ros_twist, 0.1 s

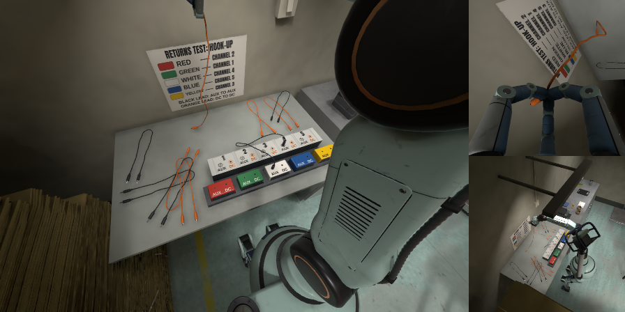R 602 113 1370, 67 7 -74, -34 91 -23, 0, tips 0 -7 133, 7 5 131, -4 5 132. Base. Camera 39 188 1503, 51 -17 -85, -31 -95 0

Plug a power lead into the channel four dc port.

twist: {linear: {x: -0.075, y: -0.107, z: -0.112}, angular: {x: 0.36, y: 0.45, z: -0.43}}
gripper: {position: 0.019}
thumb: {thumb_x: 0.000, thumb_y: 0.000, thumb_z: 0.000}
index: {index_x: 0.000, index_y: 0.000, index_z: 0.000}
middle: {middle_x: 0.000, middle_y: 0.000, middle_z: 0.000}
cmd_vel: {linear: {x: 0.000, y: 0.000}, angular: {z: 0.00}}
